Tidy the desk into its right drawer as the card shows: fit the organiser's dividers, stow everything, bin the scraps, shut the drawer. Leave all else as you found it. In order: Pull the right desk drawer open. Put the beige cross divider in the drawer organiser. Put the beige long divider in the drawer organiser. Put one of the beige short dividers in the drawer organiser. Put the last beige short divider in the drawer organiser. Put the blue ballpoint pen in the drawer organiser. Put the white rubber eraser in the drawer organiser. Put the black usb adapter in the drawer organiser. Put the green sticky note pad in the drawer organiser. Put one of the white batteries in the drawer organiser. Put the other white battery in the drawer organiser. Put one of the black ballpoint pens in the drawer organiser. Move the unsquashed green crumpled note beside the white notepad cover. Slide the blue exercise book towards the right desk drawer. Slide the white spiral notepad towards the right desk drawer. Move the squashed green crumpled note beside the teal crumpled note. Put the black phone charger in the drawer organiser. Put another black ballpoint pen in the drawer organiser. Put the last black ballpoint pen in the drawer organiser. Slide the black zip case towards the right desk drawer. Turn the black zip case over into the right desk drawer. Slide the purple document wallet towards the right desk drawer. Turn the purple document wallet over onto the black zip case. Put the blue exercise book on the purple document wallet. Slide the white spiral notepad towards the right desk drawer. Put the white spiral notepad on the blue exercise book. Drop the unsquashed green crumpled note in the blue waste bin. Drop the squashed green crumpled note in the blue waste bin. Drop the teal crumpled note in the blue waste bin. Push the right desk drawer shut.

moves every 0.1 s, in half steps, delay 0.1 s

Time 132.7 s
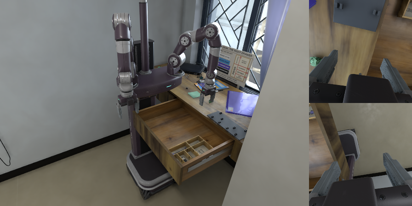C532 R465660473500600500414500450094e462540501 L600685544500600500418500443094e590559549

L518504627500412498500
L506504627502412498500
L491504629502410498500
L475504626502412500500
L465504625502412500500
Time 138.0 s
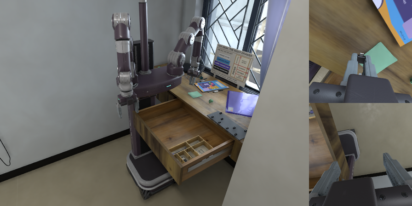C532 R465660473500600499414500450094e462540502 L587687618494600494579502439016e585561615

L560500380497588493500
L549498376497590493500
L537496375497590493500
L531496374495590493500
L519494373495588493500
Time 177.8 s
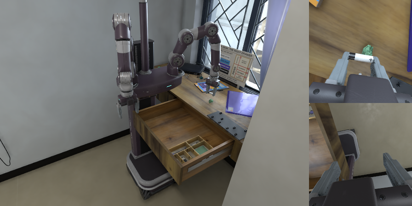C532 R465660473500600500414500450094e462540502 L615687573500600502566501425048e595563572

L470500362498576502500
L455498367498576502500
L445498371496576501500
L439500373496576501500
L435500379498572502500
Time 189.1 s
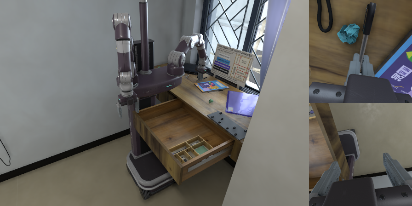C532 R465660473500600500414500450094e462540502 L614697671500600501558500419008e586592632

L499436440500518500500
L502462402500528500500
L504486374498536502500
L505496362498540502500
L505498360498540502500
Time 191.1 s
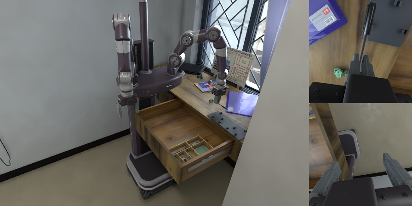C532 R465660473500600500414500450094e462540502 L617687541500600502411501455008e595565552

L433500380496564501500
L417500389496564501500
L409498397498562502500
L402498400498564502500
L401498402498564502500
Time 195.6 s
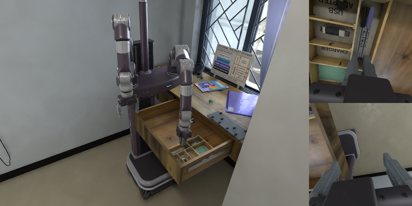C532 R465660472500600500414500450094e462540502 L548717471500600499449501586014e546596499

L503398505502498500500
L508400512502492500500
L527414543502472500500
L549434575502450500500
L565464601502432500500
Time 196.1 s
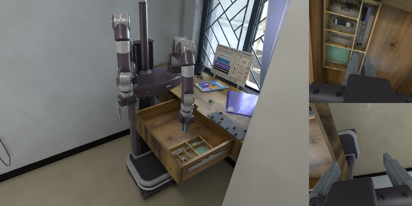C532 R465660472500600500414500450094e462540502 L550691474500600499442501581014e547573508

L576484616502420500540
L579494623502414500540
L577496620502414498540
L575496613502414498540
L574496607502410498500
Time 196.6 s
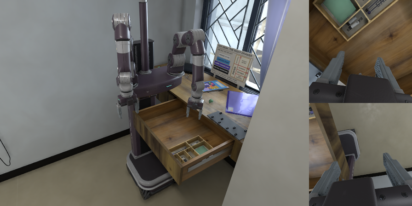C532 R465660472500600500414500450094e462540502 L569686502499600499403500525069e562563522

L572496597502408498500
L568496587502408498500
L566496579502410498500
L563496576502410498500
L560496577502410498500
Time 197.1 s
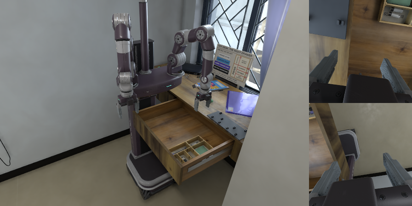C532 R465660473500600500414500450094e462540502 L588686526500600499416500446094e577560537

L559496581502410498500
L554496586502410500500
L551496590502410498500
L547496593502410498500
L544496594502408498500
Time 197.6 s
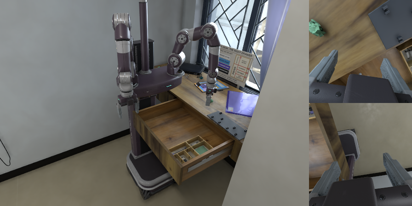C532 R465660473500600500414500450094e462540502 L603685548500600500482500402094e588560554

L544496594502410498500
L539496589502416498500
L525496559502446498500
L509498523502478498500
hold
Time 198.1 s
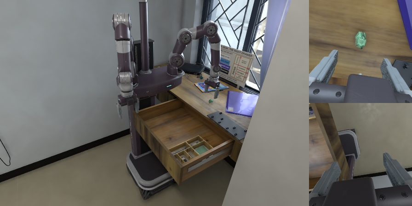C532 R465660473500600500414500450094e462540502 L613684569500600499551500414094e592561570

L498498500
hold
hold
hold
hold
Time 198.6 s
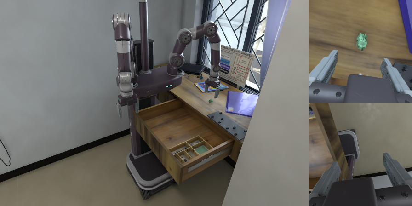C532 R465660473500600500414500450094e462540502 L614684570500600500553500415094e592561570

L498498500
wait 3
L512528509500500500492
L523554516
L518560512
L509552506
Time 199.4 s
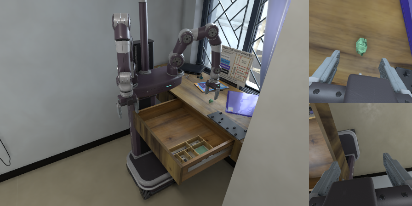C532 R465660473500600500414500450094e462540502 L616690571500600500553500415086e596566571

L500548502
L498544500
L498530500
L498514502
L498504502
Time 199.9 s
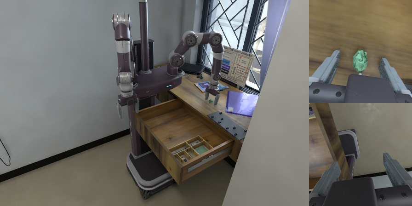C532 R465660473500600500414500450094e462540502 L617702572500600500553500415086e603577572

hold
hold
hold
L498500500500500502460
L498500500500500502460
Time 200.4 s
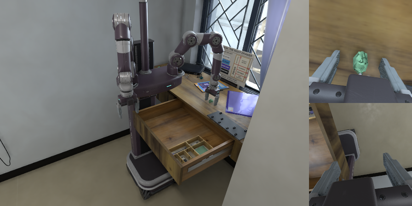C532 R465660473500600500414500450094e462540502 L617703572500600500553500415083e603577572

L498500502500500500460
L498500502500500500474
hold
hold
hold
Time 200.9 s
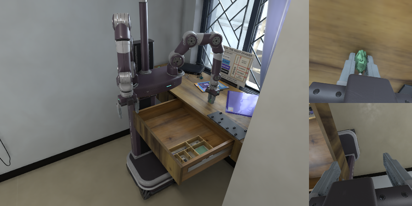C532 R465660473500600500414500450094e462540502 L617703572500600500553500415023e603578572

hold
L498460502500500502500
L497424505499498504497
L489416530500488510500
L479434563500476518500
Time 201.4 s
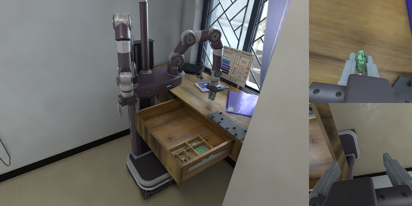C532 R465660473500600500414500450094e462540502 L617693573498600500554501416022e600571572

L473462599499462514500
L471486625499452504500
L467498634502450498500
L466498640504450499500
L466498640504452499500
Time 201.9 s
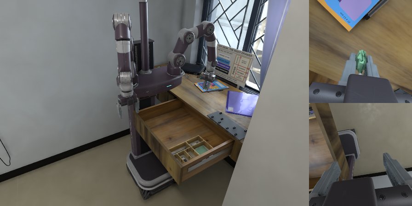C532 R465660473500600500414500450094e462540502 L610687602492600496581504442022e593564592

L466498640505456497500
L466498640507460495500
L466498638507462495500
L466498642507462497500
L466500642507462497500
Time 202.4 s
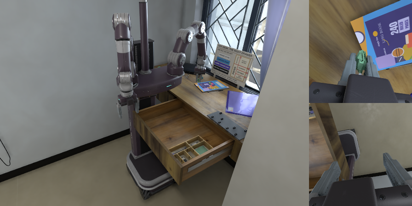C532 R465660473500600500414500450094e462540502 L601687638497600496597502476022e582567614

L468508638509464498500
L471520625507468497500
L479548581504478499500
L490570537504490499500
L498564510
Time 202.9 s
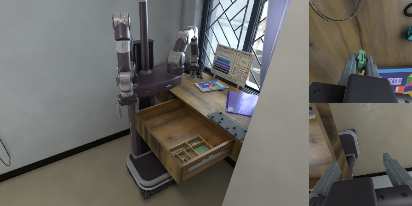C532 R465660473500600500414500450094e462540502 L594694667500600498600500502022e575579631

L500542500
L498520498
hold
L498498500502498500500
hold
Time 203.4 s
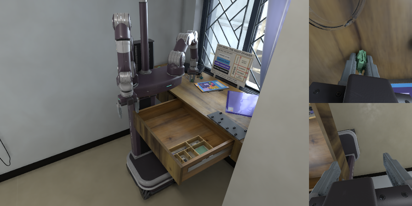C532 R465660473500600500414500450094e462540502 L594703668500600500600500503022e576588634

hold
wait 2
L501496496
L499496494
hold
hold
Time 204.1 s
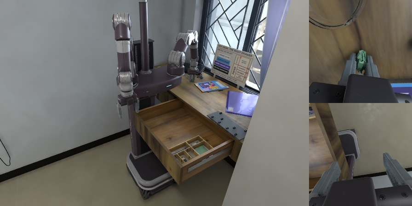C532 R465660473500600500414500450094e462540502 L594702668500600500600500503022e576587634

hold
L500498498500500500523
hold
hold
hold
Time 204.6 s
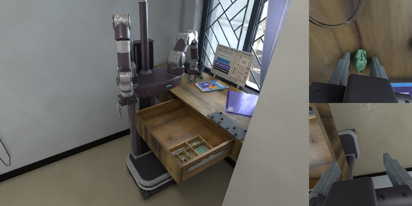C532 R465660473500600500414500450094e462540502 L594702668500600500600500503045e576587634

L498478498
L498440498
L508422481500502500500
L527430447500506500500
L545454412500510500500
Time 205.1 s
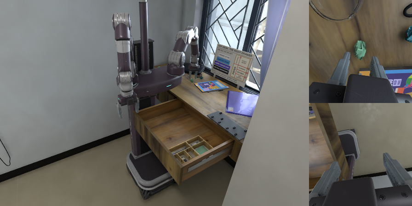C532 R465660473500600499414500450094e462540502 L596691665500600500600500502045e575579631

L556476388500514500500
L563492375498514500540
L566496372498514500540
L564496371498514500540
L561496368498516500516
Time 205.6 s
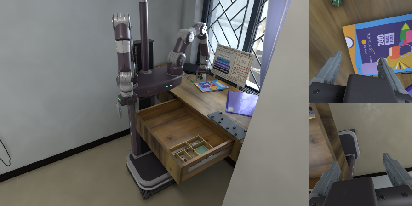C532 R465660473500600500414500450094e462540502 L611686635500600501600500490087e585569613

L559496368498516500500
L557496367498516500500
L554498365498516500500
L549498366496518499500
L539496363496518499500
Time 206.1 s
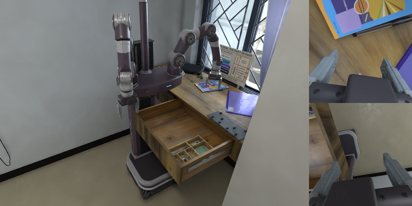C532 R465660473500600500414500450094e462540502 L627686601499600502597501476094e596567592

L524496360498516500500
L510498357498516500500
L500498356496518499500
L496496355496518499500
L494496355498516500500
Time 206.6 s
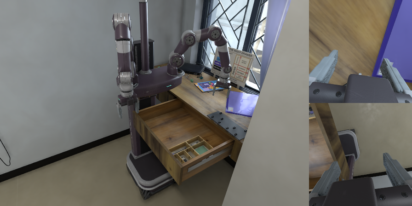C532 R465660473500600500414500450094e462540502 L632685564500600501592501461094e599567568

L492498355498514500500
L492498355496516499500
L492498357496516499500
L492498355498514502500
L492496355498514502500
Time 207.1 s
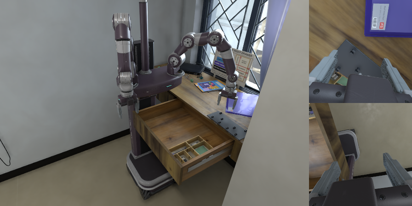C532 R465660473500600500414500450094e462540502 L630685526500600501586501448094e596569545

L492498357496514499500
L491498387496510499500
L494498443
L497498485498502500500
hold
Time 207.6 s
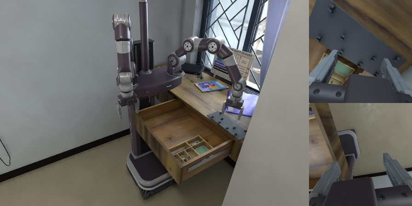C532 R465660472500600500414500450094e462540502 L629685500500600501581501442094e593576529

hold
B499500503
B497501511
B494503523
B490505536
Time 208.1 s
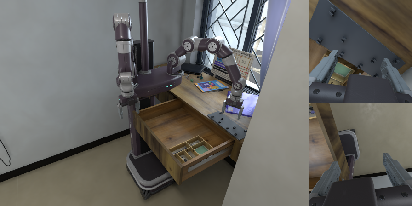C532 R467660472500600500415500448094e462540503 L630685503500600501582500443094e593576531

B487506547
B484506557
B482507565
B481508572
B480508577
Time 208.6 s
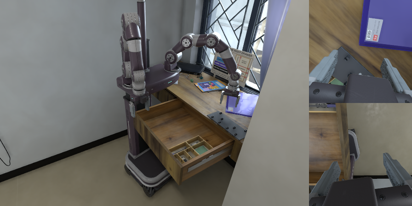C532 R483660478500600500427500432094e472540506 L637685540500600500592500460094e596575557

B478508580
B478509580
B479509577
B480508574
B481507567
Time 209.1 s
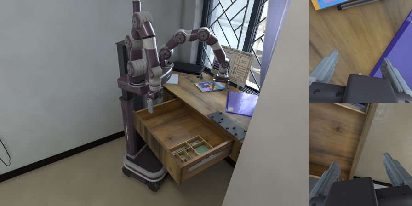C532 R505660490500600500449500414094e486540514 L635685594500600500599500488094e590576598

B484506560
B487505550
B490504538
B492504527
B496502514
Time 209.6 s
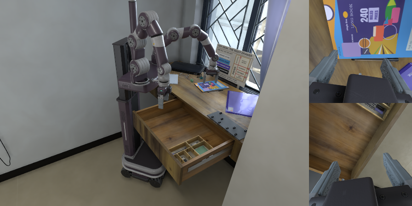C532 R516660501500600500466500406094e495540521 L625685627500600500600500507094e579576625

hold
hold
hold
hold
hold
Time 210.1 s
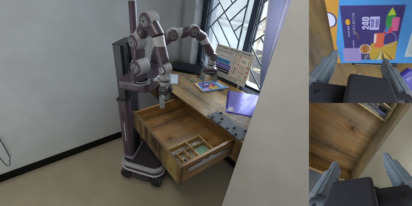C532 R517660502500600500467500406094e495540523 L624685629500600500600500508094e577576628

L505498503
L545498510
L578498516
L561498512
L523498505
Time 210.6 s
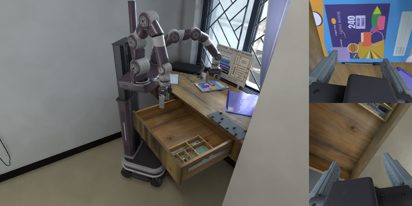C532 R517660502500600500467500406094e495540523 L635684631499600500600501508094e581581629

hold
hold
hold
L500500500
L502516500
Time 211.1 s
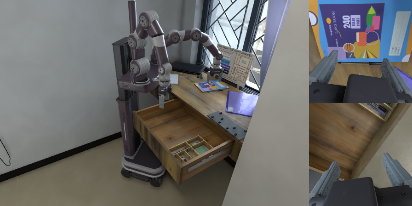C532 R517660502500600500467500406094e495540523 L635684632500600500600500508094e582583630

L500544500
L498560500498500498500
L498560500
L498548500
L498534500
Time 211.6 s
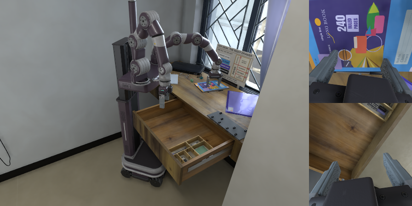C532 R517660502500600500467500406094e495540523 L636697632500600500600500508094e585591630

L498518500
hold
L498508500
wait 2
L487508495
L471508491
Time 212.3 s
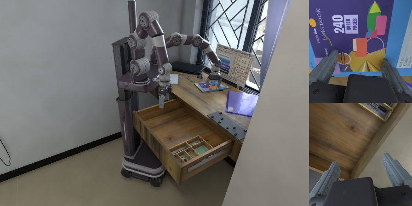C532 R517660502500600500467500406094e496540523 L636699632501600500600499508094e586594630

L448508486
L431508480500498500500
L421508478500496500500
L419508477500496502500
L421508478500496502500
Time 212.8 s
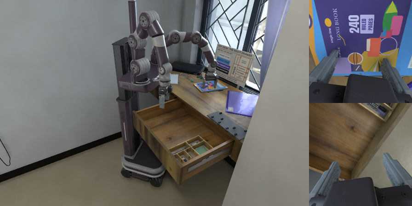C532 R517660502500600500467500406094e495540523 L625699628501600500600499509093e582587628

L422508480
L421508480500496502500
L421508480500494502500
L421508478500494500500
L421508478500492500500
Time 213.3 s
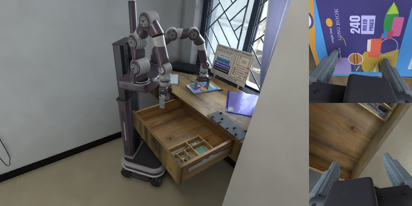C532 R517660502500600500467500406094e496540523 L607699623501600500599499513094e576579624

L421508480500492502500
L422508480500492502500
L423508478500492500500
L421508478500492500500
L421508480500492502500e477498476
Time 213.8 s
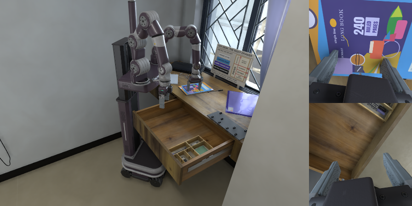C532 R517660502500600500467500406094e495540523 L588699617501600500598499519093e571575619

Re496502501 L421508480500490502500e464502477
L422508480500492500500
L422508480500492500500
L422508480500492500500
L428508482500492500500
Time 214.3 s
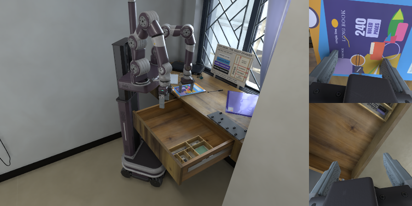C532 R517660502500600500467500406094e495540523 L570699611501600500596499526093e562573613

L449508488
hold
L491508502
hold
hold
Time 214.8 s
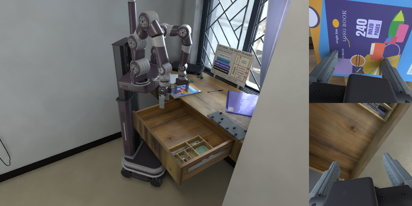C532 R517660502500600500467500406094e495540523 L561700608501600500595499530093e557573610

L484508500500498500500
L472508498500496500500
L462508495500496500500
L454508496500494500500
L448508494502494500500
